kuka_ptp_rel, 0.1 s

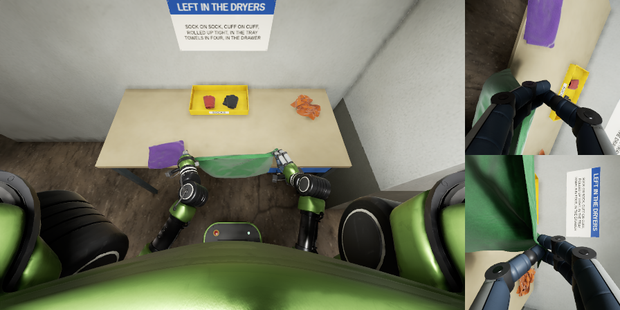R joints 14 -32 137 19 -75 -34, 434 -194 1124, 91 33 -27, 25 9 96, 0, tips 0 -3 145, 12 2 147, -12 3 147. L joints -33 -32 135 -69 -57 -112, 414 193 1114, 61 22 -77, 72 26 64, 0, tips 0 4 145, 12 1 146, -12 -5 148. Torso joints 798. Base. Head 0 63. Camera 94 0 1784, 45 0 -89, 0 -100 0

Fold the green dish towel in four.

R: PTP_REL {A1 -0.26, A2 0.45, A3 -0.20, A4 -0.62, A5 -1.09, A6 0.52}
L: PTP_REL {A1 0.28, A2 0.23, A3 -0.48, A4 -0.03, A5 0.33, A6 0.15}
